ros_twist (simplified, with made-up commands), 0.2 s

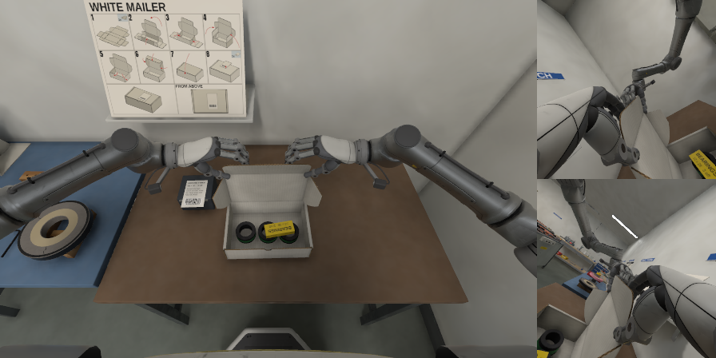R 550 -84 275, 8 68 -73, 7 73 68, 60, tips 12 13 134, 23 90 135, 6 89 135, -12 89 131. L 546 91 276, 12 -67 -73, -13 72 -68, 60, tips 12 -13 134, 24 -89 135, 7 -88 135, -12 -89 131. Base. Head 0 52. Camera 131 0 759, 62 0 -78, 0 -100 0

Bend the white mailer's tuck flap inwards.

right_twist: {linear: {x: -0.058, y: 0.004, z: -0.032}, angular: {x: -0.20, y: -0.63, z: 0.90}}
right_gripper: {position: 0.059}
right_thumb: {thumb_x: -0.001, thumb_y: 0.006, thumb_z: 0.000}
right_index: {index_x: 0.000, index_y: 0.000, index_z: 0.000}
right_middle: {middle_x: 0.000, middle_y: 0.000, middle_z: 0.000}
right_ring: {ring_x: 0.000, ring_y: 0.000, ring_z: 0.000}
left_twist: {linear: {x: -0.058, y: -0.007, z: -0.034}, angular: {x: 0.23, y: -0.62, z: -0.88}}
left_gripper: {position: 0.059}
left_thumb: {thumb_x: 0.000, thumb_y: 0.000, thumb_z: 0.000}
left_index: {index_x: 0.000, index_y: 0.000, index_z: 0.000}
left_middle: {middle_x: 0.000, middle_y: 0.000, middle_z: 0.000}
left_ring: {ring_x: 0.000, ring_y: 0.000, ring_z: 0.000}
cmd_vel: {linear: {x: 0.000, y: 0.000}, angular: {z: 0.00}}
head: {pan: 0.00, tilt: 0.00}
